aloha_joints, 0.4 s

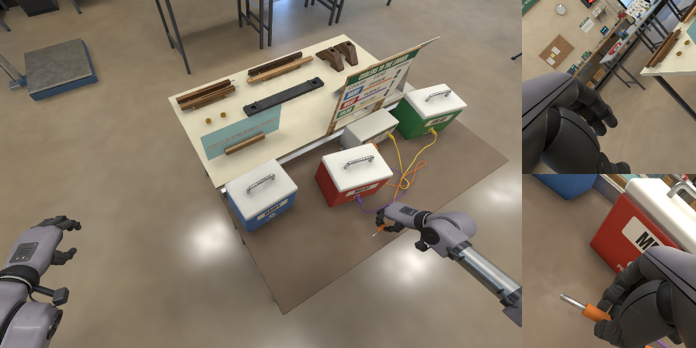R joints -25 56 100 67 -38 -20, 356 -493 864, -5 3 -100, 94 34 -4, 7, tips 14 36 125, 22 59 126, 5 57 125, -12 42 56, -28 39 52. L joints -12 46 126 20 -49 20, 490 394 1075, 38 8 -92, -92 17 -36, 40, tips 15 -19 124, 23 -75 126, 5 -74 125, -13 -75 122, -34 -75 110. Torso joints 563. Base. Head -15 60. Camera 224 -17 1659, 48 -13 -87, -26 -97 0
[-0.214, 0.797, 2.194, 0.351, -0.864, 0.356, 0.42, 0.015, -0.019, 0.124, 0.023, -0.075, 0.126, 0.005, -0.074, 0.125, -0.013, -0.075, 0.122, -0.034, -0.075, 0.110, -0.439, 0.973, 1.741, 1.171, -0.657, -0.341, 0.07, 0.014, 0.036, 0.125, 0.022, 0.059, 0.126, 0.005, 0.057, 0.125, -0.012, 0.042, 0.056, -0.028, 0.039, 0.052, 0.563, 0.000, 0.000, 0.000, -0.261, 1.048]

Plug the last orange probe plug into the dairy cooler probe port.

[-0.214, 0.796, 2.194, 0.350, -0.865, 0.356, 0.42, 0.015, -0.019, 0.124, 0.023, -0.074, 0.126, 0.005, -0.074, 0.125, -0.014, -0.074, 0.122, -0.034, -0.075, 0.110, -0.465, 0.980, 1.785, 1.078, -0.634, -0.187, 0.00, 0.017, 0.051, 0.120, 0.021, 0.051, 0.123, 0.005, 0.051, 0.122, -0.012, 0.043, 0.056, -0.027, 0.040, 0.051, 0.563, 0.000, 0.000, 0.000, -0.261, 1.048]
